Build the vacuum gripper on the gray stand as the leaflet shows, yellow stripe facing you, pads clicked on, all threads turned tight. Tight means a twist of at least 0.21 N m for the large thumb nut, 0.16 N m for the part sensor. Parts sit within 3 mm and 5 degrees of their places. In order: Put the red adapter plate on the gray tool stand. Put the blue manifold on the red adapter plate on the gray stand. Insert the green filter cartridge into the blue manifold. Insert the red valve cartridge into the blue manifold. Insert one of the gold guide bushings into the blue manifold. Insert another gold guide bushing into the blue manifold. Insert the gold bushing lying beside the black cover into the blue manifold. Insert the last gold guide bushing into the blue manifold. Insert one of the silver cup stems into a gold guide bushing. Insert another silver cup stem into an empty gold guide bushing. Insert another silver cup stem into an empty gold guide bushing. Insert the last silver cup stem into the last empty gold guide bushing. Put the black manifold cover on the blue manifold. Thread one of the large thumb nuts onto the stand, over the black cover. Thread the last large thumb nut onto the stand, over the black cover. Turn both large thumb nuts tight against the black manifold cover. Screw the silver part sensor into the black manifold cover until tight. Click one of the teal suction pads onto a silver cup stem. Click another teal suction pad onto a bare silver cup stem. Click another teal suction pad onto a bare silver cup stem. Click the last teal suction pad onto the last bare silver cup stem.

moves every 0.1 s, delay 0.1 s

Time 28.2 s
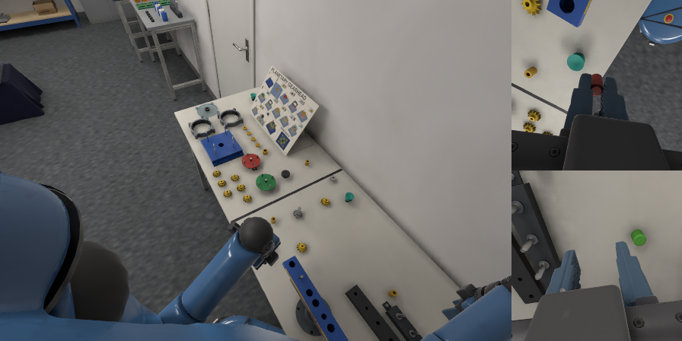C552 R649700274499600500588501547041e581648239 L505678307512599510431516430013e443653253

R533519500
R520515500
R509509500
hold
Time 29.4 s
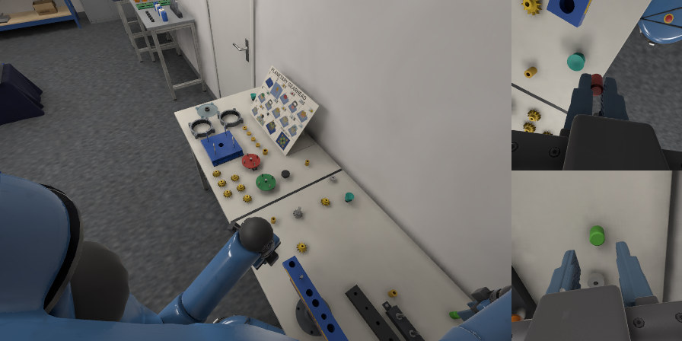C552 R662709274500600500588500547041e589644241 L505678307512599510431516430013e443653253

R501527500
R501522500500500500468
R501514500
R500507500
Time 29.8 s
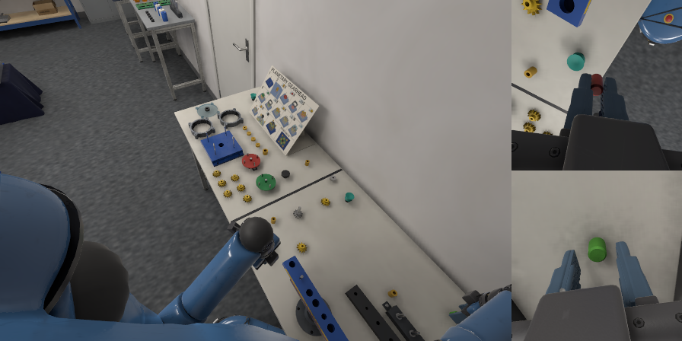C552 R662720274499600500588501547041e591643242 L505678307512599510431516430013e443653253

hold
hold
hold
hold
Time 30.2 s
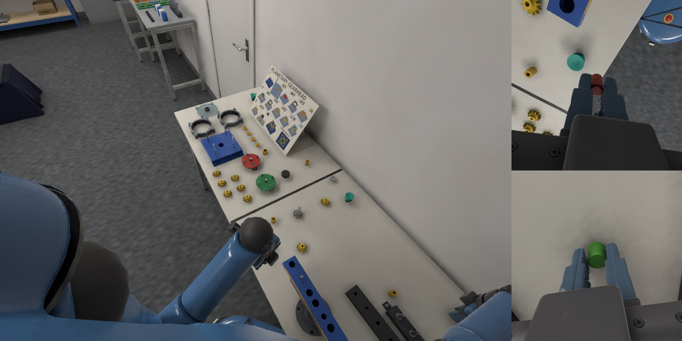C552 R662721274500600500588500547020e592643242 L506678307512599510431516430013e443653253

hold
hold
R499489500
R496477500
R487469500
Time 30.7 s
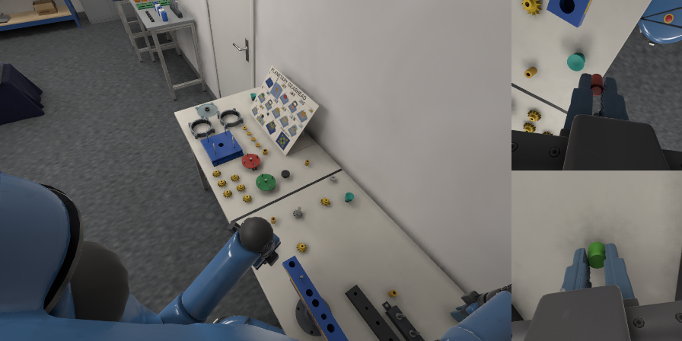C552 R661716274500600500588500547019e589644241 L505678307512599510431516430013e443653253

R477464501
R468464501
R461468501
R456474502
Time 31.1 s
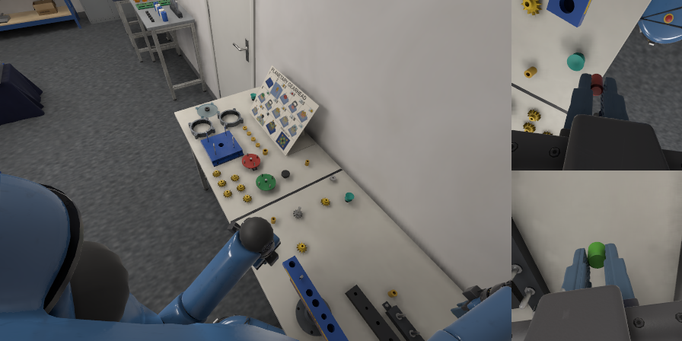C552 R648701275501600500588499547019e577649238 L506678307512599510431516430013e443653253

R454479502
R452482502
R451485502
R450488502501500500500
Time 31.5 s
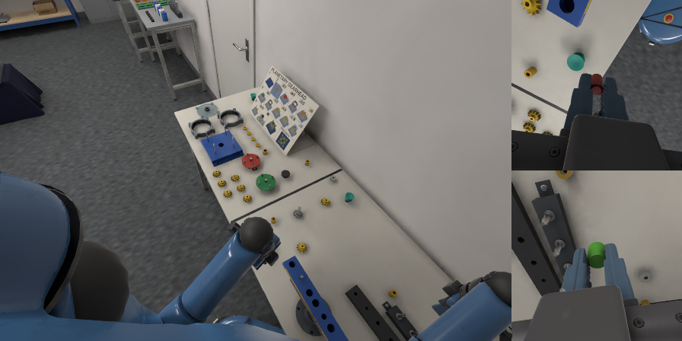C552 R627692276501600500588500547019e563653232 L505678307512599510431516430013e443653253

R449490502
R449493503502500499500
R450494503503500498500
R449496503503500499500
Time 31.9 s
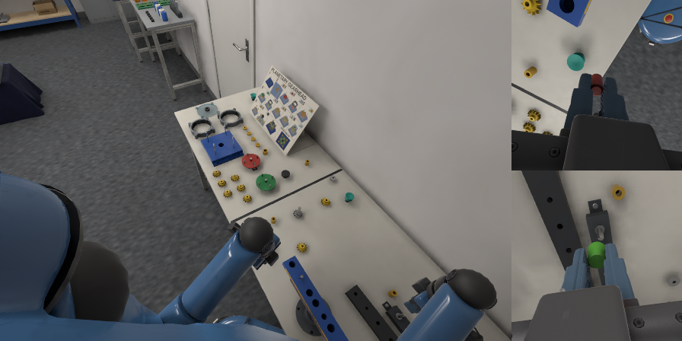C552 R605689277504600503588496547019e549654221 L506678307512599510431516430013e443653253

R448497503
R448499502500500502500
R448500502499500503500
R448501502498500503500
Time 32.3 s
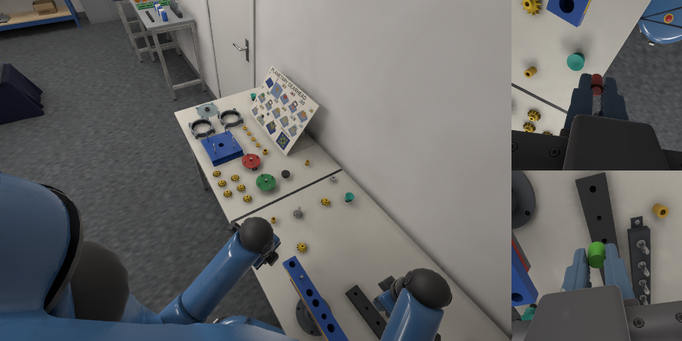C552 R582688278503600503588496547019e544652209 L506678307512599510431516430013e444653253

R448503501497499503500
R448504501
R449505502
R451508502
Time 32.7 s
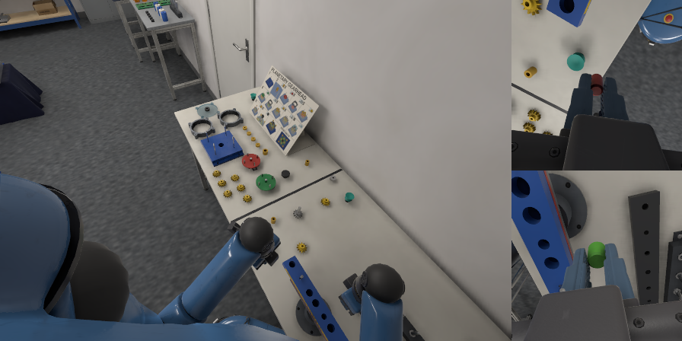C552 R559689279501600500588499548019e550651201 L506678307512599510431516430013e443653253

R455510502
R467511502
R481511501
R491507501
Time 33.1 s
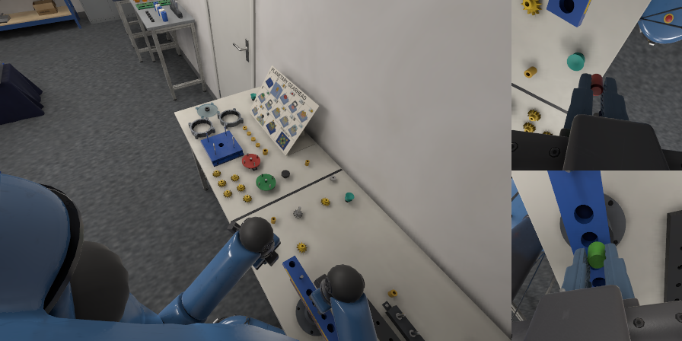C552 R545694279501600501588499548019e557651201 L506678307512599510431516430013e443653253

hold
hold
R500500500
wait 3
R500500501
hold
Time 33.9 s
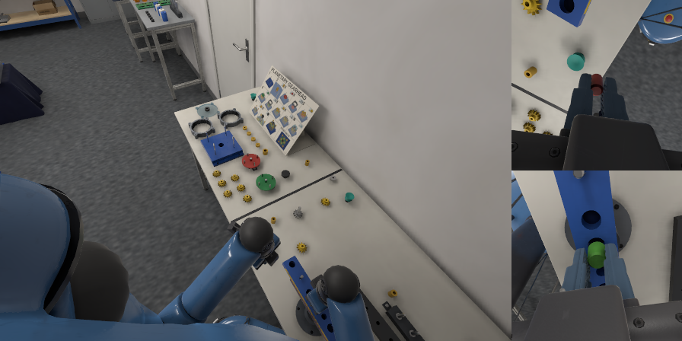C552 R544695279500600501588500548019e557651202 L506678307512599510431516430013e443653253

hold
hold
R500501500
R500502500
R499503499
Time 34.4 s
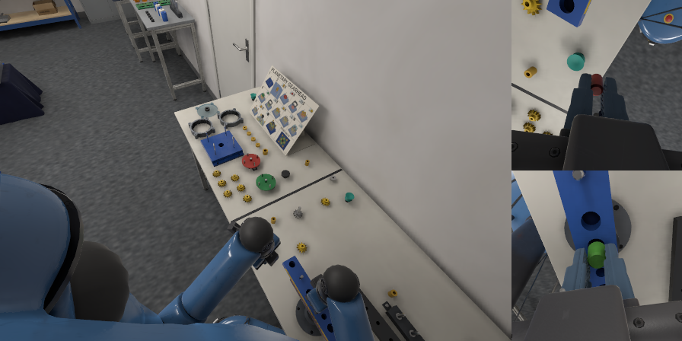C552 R544695280500600501588500548019e557651202 L506678307512599510431516430013e443653253

R499504499
R500505500
R500506500
R500505500
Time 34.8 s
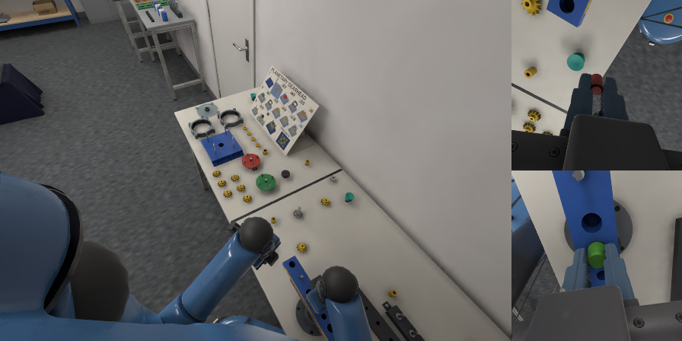C552 R544697280500600500588500548019e557650201 L506678307512599510431516430013e443653253

R500505500
R500505500
R500505500
R500505499500500500514
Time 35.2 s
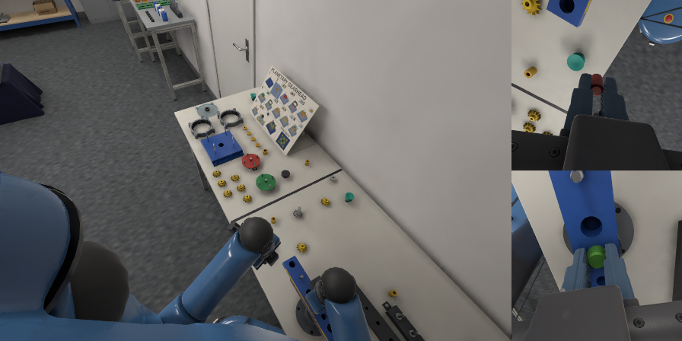C552 R544700280500600500588500548019e557650201 L506678307512599510431516430013e443653253

R500503500
R500501500
hold
R500501500
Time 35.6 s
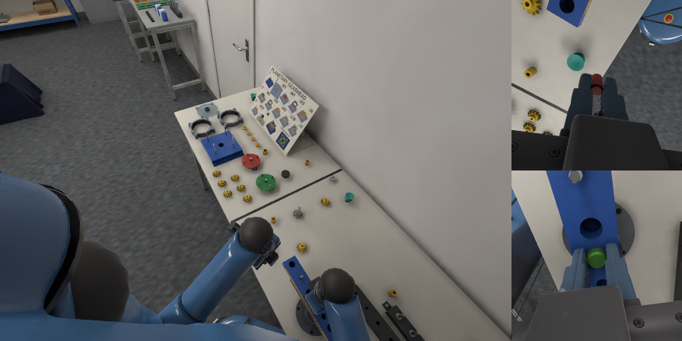C552 R544701280500600501588500548033e557650201 L505678307512599510431516430013e443653253

hold
hold
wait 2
R502491501500503500500
R507482503500507500507
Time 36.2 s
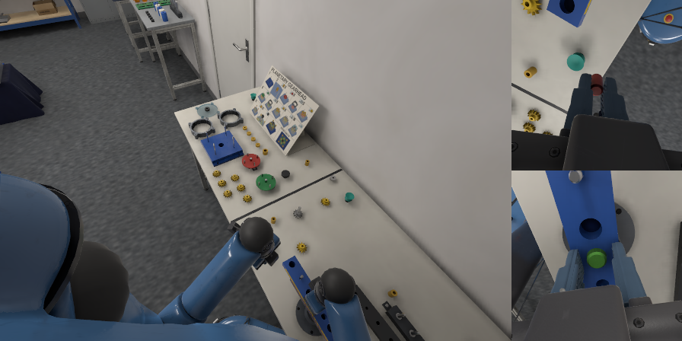C552 R544700279500600500588500547033e557650201 L506678307512599510431516430013e443653253

R520480508500517500500
R533483514500527500500
R541489517500532500500
R545495519500534500500
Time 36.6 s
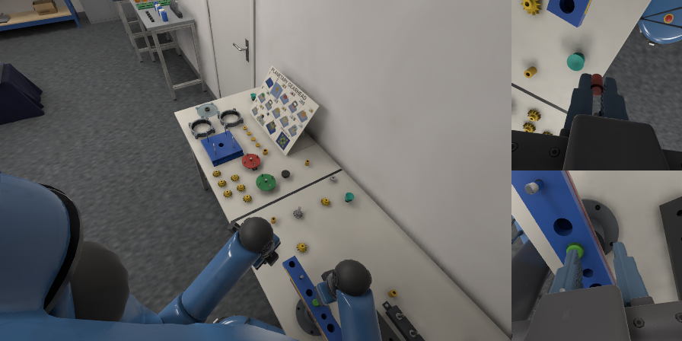C552 R555692284499600501598501518040e552652207 L506678307512599510431516430013e444653253

R546500520500535500500
R547502520500534499500
R547504519499534499500
R546505519499535499500
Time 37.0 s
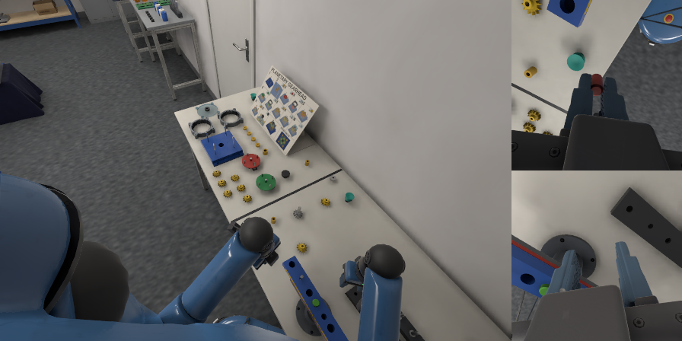C552 R575692293499600501594501466040e551654221 L506678307512599510431516430013e443653253

R546506519500535499500
R547507519500534499500
R547508519500534499500
R545508519500534499500
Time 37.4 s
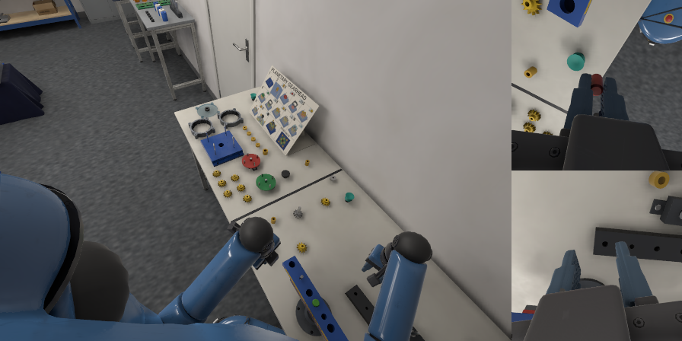C552 R596695301499600500563501423040e559653235 L506678307512599510431516430013e443653253

R544508519500533499500
R541508518500531500500
R532506514500524500500
R521503509500516499500
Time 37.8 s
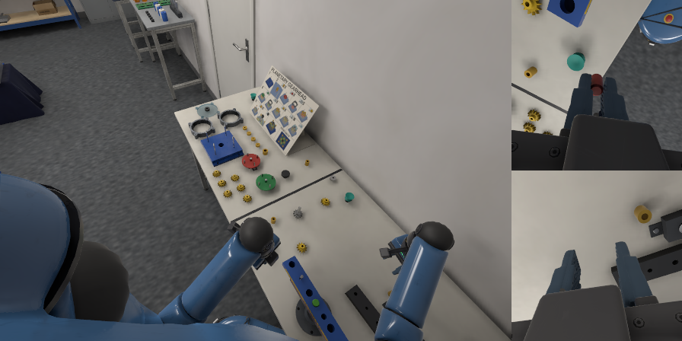C552 R614699309499600500520500402040e569650246 L505678307512599510431516430013e443653253

R510501504500508499500
hold
R500499500
hold
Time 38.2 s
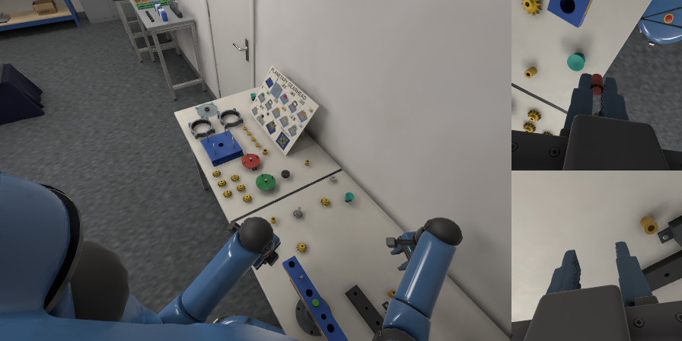C552 R618699310500600500510500400040e570649247 L505678307512599510431516430013e443653253

B500500499
B497496491
B493488476
R501500498501501500500 B488480461
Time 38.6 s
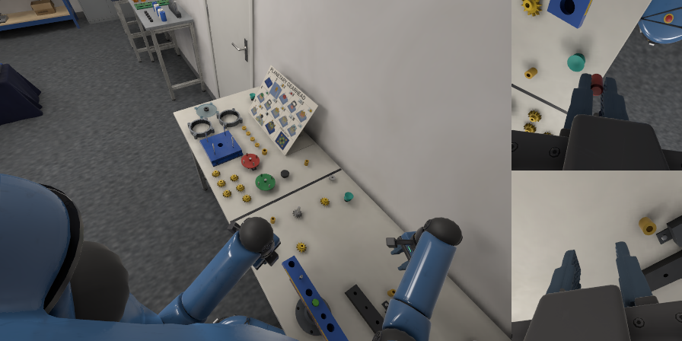C552 R619699310500600499510499400040e573649244 L506678306512599510431516430013e446653251

B483475448
B480471439
B479469435
B480470437
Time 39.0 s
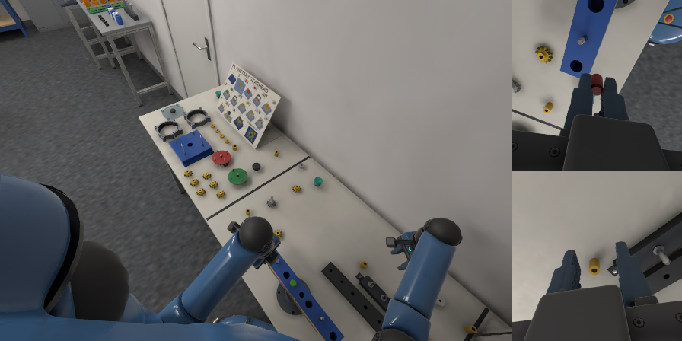C552 R618700310500600500509500400040e571649243 L505678307512599510430516430013e445653253

B482474443
B485479453
B490485467
B496492484
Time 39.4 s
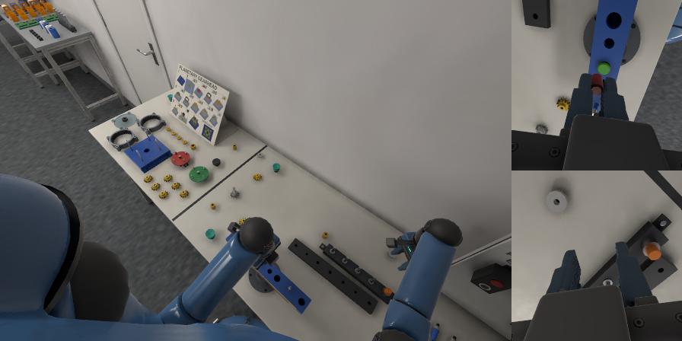C551 R618700311500600501509501400040e570649247 L505678307512599511430516430013e443653254

hold
hold
hold
hold
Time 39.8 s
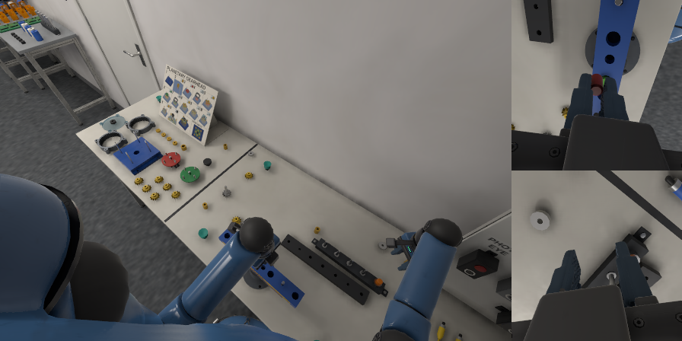C552 R618699310500600500509500400040e570649247 L506678306512599510431516430013e443653252

hold
hold
hold
hold
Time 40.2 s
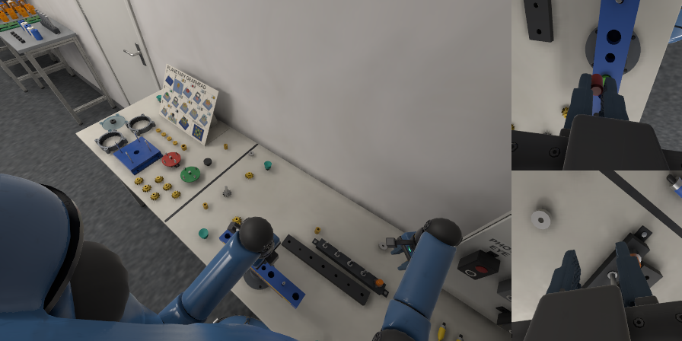C551 R618699311500600501509501400040e570649248 L505678307512599510431516430013e443653253

hold
R504500502499503498500 L499510500498499502500
R510501503499507497500 L499520498496497504500
R516502504498510495500 L499527497494496506500
